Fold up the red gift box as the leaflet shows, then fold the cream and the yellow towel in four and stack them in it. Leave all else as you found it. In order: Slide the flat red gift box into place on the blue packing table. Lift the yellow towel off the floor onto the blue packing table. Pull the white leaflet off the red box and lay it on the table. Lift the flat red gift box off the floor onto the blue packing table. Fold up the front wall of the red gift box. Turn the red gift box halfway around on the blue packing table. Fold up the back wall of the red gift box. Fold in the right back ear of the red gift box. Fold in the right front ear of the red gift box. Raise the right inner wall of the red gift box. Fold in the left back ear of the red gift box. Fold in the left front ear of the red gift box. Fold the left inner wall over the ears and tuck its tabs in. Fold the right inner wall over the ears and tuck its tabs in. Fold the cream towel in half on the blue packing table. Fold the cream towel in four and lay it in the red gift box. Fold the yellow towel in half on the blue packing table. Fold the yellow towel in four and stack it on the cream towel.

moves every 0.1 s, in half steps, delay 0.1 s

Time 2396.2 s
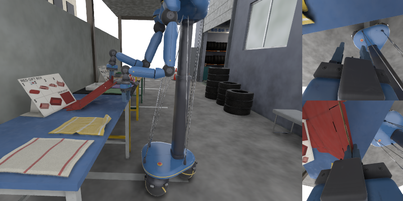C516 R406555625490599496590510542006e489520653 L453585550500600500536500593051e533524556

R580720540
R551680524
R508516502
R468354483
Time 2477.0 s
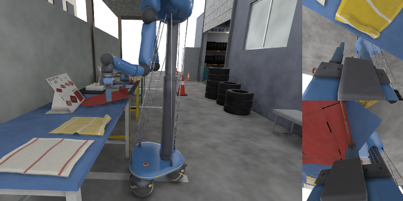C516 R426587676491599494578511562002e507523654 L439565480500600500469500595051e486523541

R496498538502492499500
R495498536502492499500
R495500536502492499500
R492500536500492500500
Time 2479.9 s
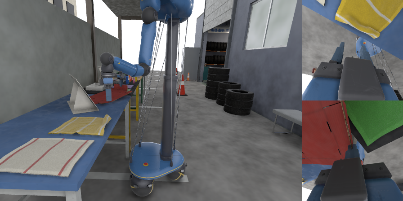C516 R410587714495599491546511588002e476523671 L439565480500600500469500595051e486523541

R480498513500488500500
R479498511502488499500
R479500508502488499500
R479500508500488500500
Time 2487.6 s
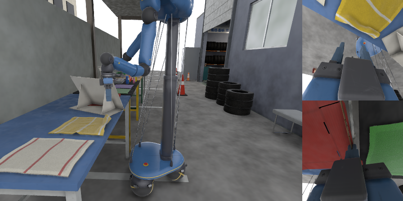C516 R372599708501599489492511599002e435502685 L439565480500600500469500595051e486523541

hold
hold
hold
hold
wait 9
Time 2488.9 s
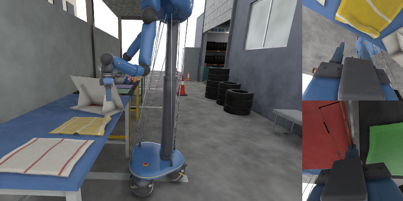C516 R372599708501599489492511599002e435502685 L439565480500600500469500595051e486523541

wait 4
R500500500501502502540
R500500500501502502540
R500500500498502501540
R498500501498500501540
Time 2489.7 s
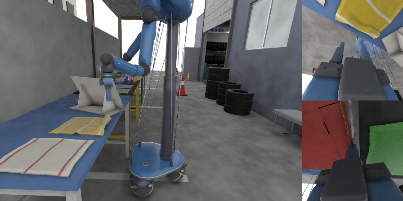C516 R372599708501599490492510599002e436502685 L439565480500600500469500595051e486523541

R498500501501500502540
R500500500501502502529
hold
R500500500500500500500
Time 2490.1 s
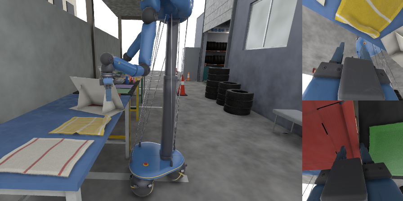C516 R372599708500599489493511599045e436503685 L439565480500600500469500595051e486523541

hold
hold
R500498500
R499490506
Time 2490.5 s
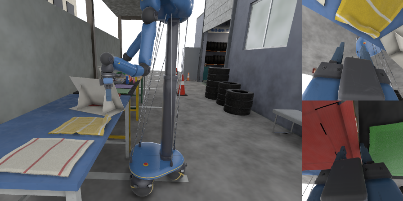C516 R372599708500599489492511599044e436502685 L439565480500600500469500595051e486523541

R500480512
R500466519
R501454523
R507440507500494500500
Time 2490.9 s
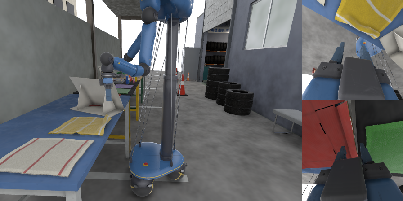C516 R372592712500599489492511599044e439504685 L439565480500600500469500595051e486523541

R515430486500486500500
R524430463500482500500
R527434450499480498500
R528438444499478498500
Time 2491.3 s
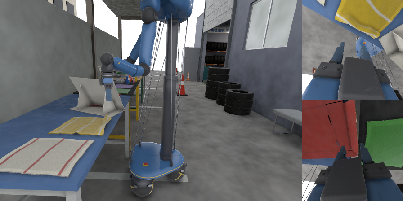C516 R376577705501599490480510597044e448512679 L439565480500600500469500595051e486523542

R526438443502478499500
R517450444503474498500
R505464445505468497500
R492478450507466496500
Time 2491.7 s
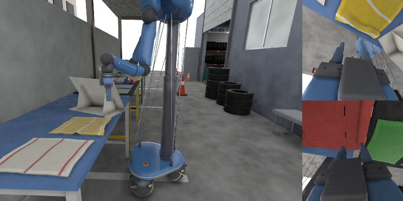C516 R380566695503600492464508593044e453515674 L439565480500600500469500595051e486523541

R487490456508466495500
R482494460508466495500
R480494461510466496500
R482494460510466496500
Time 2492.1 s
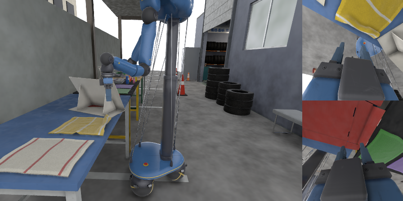C516 R376564684508600502439503579044e449514668 L439565480500600500469500595051e486523542

R484494460510468496500
R484492460510468496500
R485490457510466496500
R486492455510466496500
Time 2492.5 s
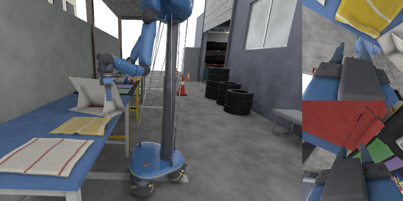C516 R372562675509599511421500561044e446513663 L439565480500600500469500595051e486523542

R486492455510468496500
R487490456510468496500
R487488456510466496500
R489488453511466495500
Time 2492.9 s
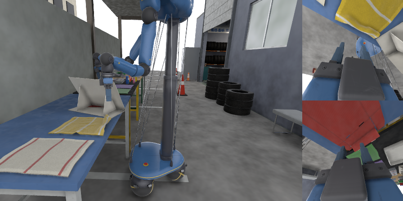C516 R369560665508597521408499539044e443512657 L439565480500600500469500595051e486523541

R491488452511468495500
R491488452511468495500
R491488452510468494500
R492486450510468494500
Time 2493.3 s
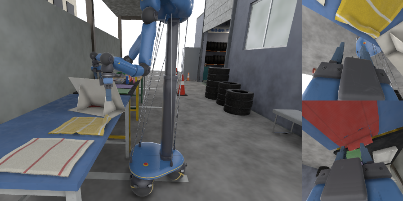C516 R367558655506595530402501517044e442510652 L439565480500600500469500595051e486523542

R494486449511468495500
R496486448511468495500
R496484448511466495500
R497482447511468495500
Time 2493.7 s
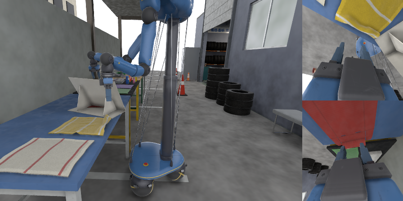C516 R365554643500592540401505489044e441508644 L439565480500600500469500595051e486523541

R501484445511468495500
R501482445513468494500
R501482445513468494500
R502482444513468494500
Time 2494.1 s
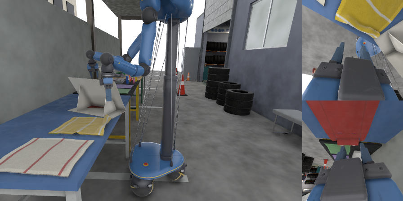C516 R365550630493587548407511466044e441506636 L439565480500600500469500595051e486523541

R505482445513468494500
R509478442513468494500
R510478441513470494500
R512480440513470494500
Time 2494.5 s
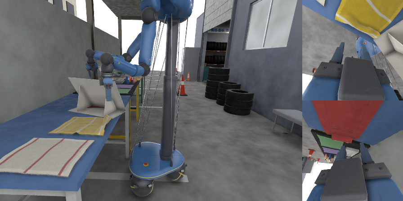C516 R367546617484583554418520446044e442505629 L439565480500600500469500595051e486523541

R512478440515468493500
R514476439516468495500
R515478438516470495500
R518478439516470495500
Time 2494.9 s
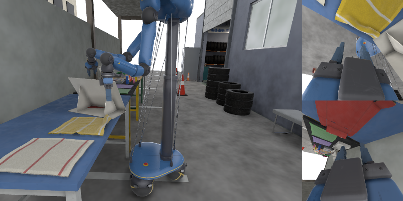C516 R370541604475577559434531431044e445502621 L439565480500600500469500595051e486523541

R523474438516470495500
R525474439517470497500
R525474439517470497500
R523478443514474496500
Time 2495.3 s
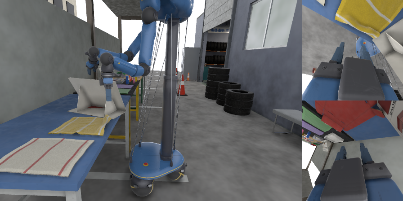C516 R375536590463570561453542423044e449500614 L439565480500600500469500595051e486523541

R519480452512478497500
R514486465511482498500
R510490475508488497500
R506494487503494498500
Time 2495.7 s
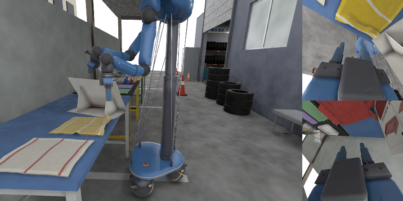C516 R378532581456566561465550421044e452499609 L439565480500600500469500595051e486523541

hold
hold
hold
hold
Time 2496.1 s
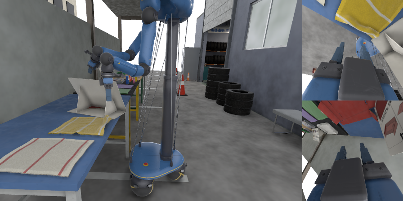C516 R378532581456566561466550420044e452499609 L439565480500600500469500595051e486523541

hold
B500503500
B501512500
B503524500
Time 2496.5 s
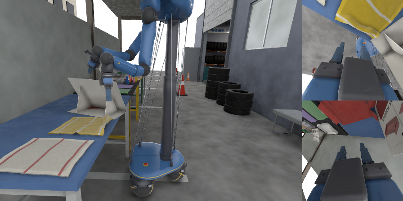C516 R378532580456566560466550420044e452499607 L439564479500600499469501595051e486523539

B504535499
B504542499
B505544500
B505542500
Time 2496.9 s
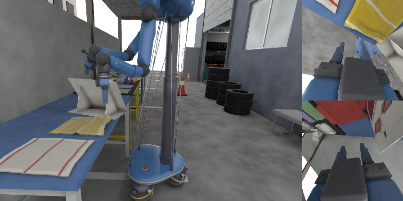C516 R377532565456566561465550420044e451499595 L437565463500600500469501595051e485523528

B504535499
B502525499
B501513500
hold
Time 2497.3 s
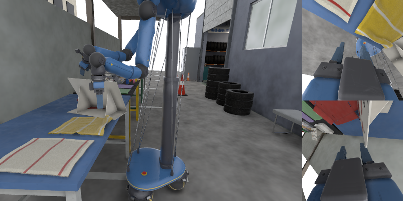C516 R376532549456566561465550421044e450498578 L436565448500600500469500595051e484523510

hold
hold
hold
hold
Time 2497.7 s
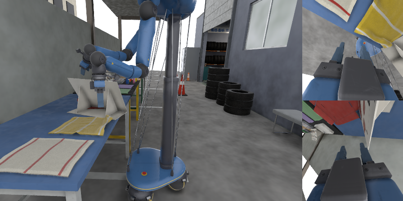C516 R376532551456566561465550420044e450499579 L436564450500600499469501595051e484523511

hold
B500500500
hold
hold
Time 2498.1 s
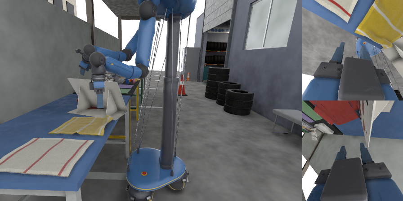C516 R376532550456566561465550421044e450499578 L436565449500600500469500595051e484523511

hold
hold
hold
hold
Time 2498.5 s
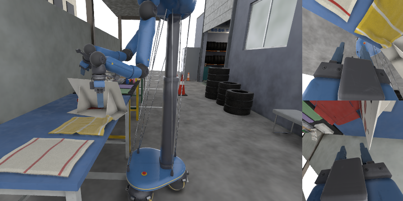C516 R376532551456566561465550421044e450499579 L436565449500600500469500595051e484523511

hold
hold
hold
hold
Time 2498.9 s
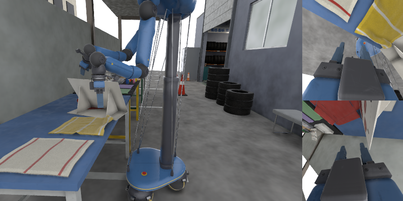C516 R376532550456566561465550421044e450499578 L436565449500600500469500595051e484523511

hold
hold
hold
hold
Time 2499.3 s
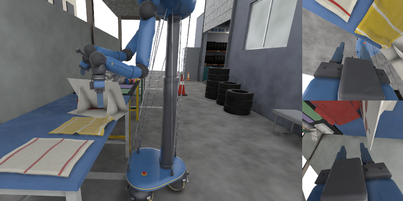C516 R376532550456566561465550421044e450499579 L436565449500600500469500595051e484523511

hold
hold
hold
hold
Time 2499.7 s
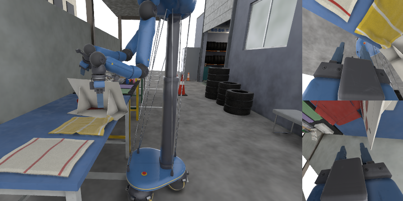C516 R376532551456566561465550421044e450499579 L436565449500600500469500595051e484523511

hold
hold
hold
hold
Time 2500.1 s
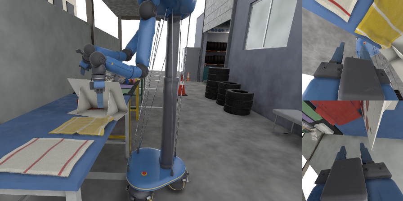C516 R376532550456566561465550421044e450499579 L436565449500600500469500595051e484523511

hold
hold
hold
hold
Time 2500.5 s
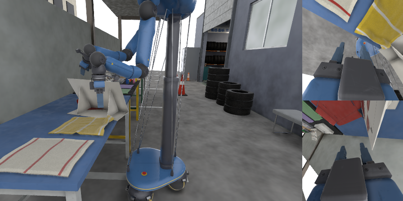C516 R376532551456566561465550421044e450499579 L436565449500600500469500595051e484523511

hold
hold
hold
hold
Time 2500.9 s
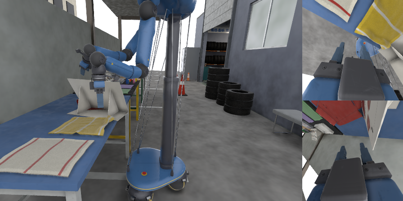C516 R376532550456566561465550421044e450499579 L436565449500600500469500595051e484523511

hold
hold
hold
hold
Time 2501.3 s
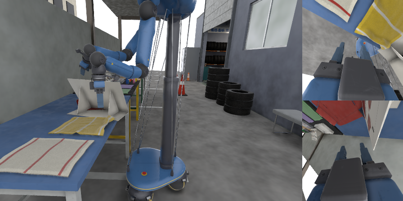C516 R376532550456566561465550421044e450499579 L436565449500600500469500595051e484523511

hold
hold
hold
hold
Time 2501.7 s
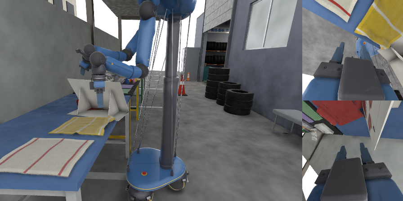C516 R376532550456566561465550421044e450499579 L436565449500600500469500595051e484523511

hold
hold
hold
hold
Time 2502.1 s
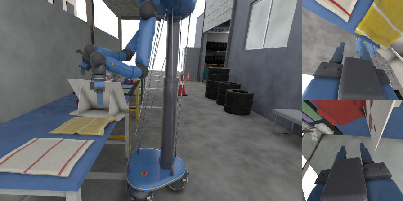C516 R376532550456566561465550421044e450499579 L436565449500600500469500595051e484523511

hold
hold
hold
hold
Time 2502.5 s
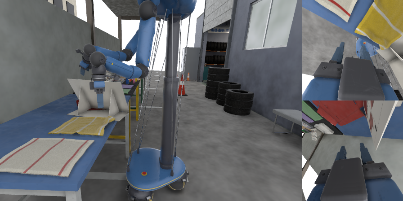C516 R376532550456566561465550421044e450499579 L436565449500600500469500595051e484523511

hold
hold
hold
hold
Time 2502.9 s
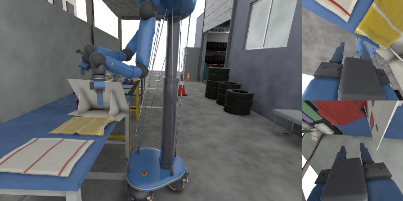C516 R376532550456566561465550421044e450499579 L436565449500600500469500595051e484523511

hold
hold
hold
hold
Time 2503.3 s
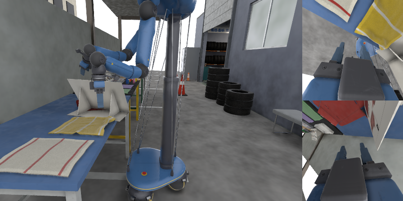C516 R376532550456566561465550421044e450499579 L436565449500600500469500595051e484523511

hold
hold
hold
hold
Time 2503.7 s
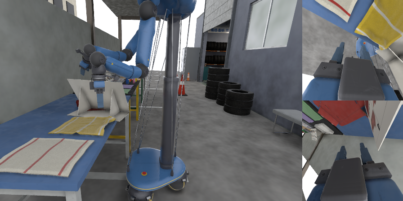C516 R376532550456566561465550421044e450499579 L436565449500600500469500595051e484523511

hold
hold
hold
hold
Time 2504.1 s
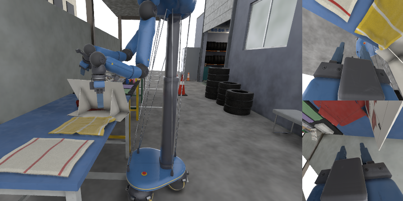C516 R376532550456566561465550421044e450499579 L436565449500600500469500595051e484523511

hold
hold
hold
hold
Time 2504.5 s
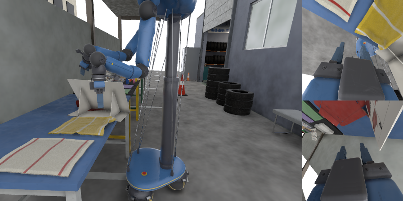C516 R376532550456566561465550421044e450499579 L436565449500600500469500595051e484523511

hold
hold
hold
hold
